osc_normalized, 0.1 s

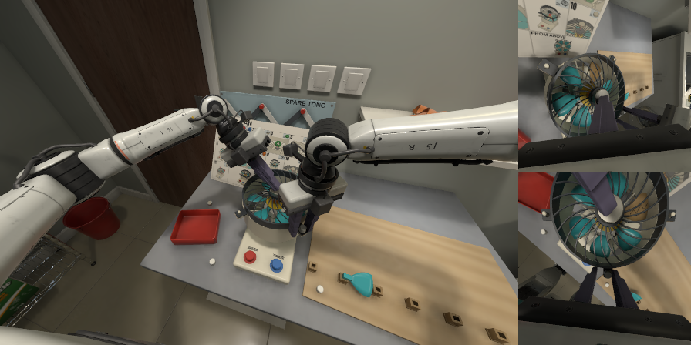R 399 -48 179, 0 0 -100, 51 -86 0, 35. L 499 31 221, -7 -62 -78, -9 -78 62, 0. Base. Head 10 42. Camera 150 16 586, 73 13 -67, 18 -98 0

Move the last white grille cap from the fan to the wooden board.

[0.001, -0.004, 0.000, 0.000, 0.000, 0.000, 1.00, 0.000, 0.000, 0.000, 0.000, 0.000, 0.000, 1.00, 0.000, 0.000, 0.000, 0.000, 0.000]
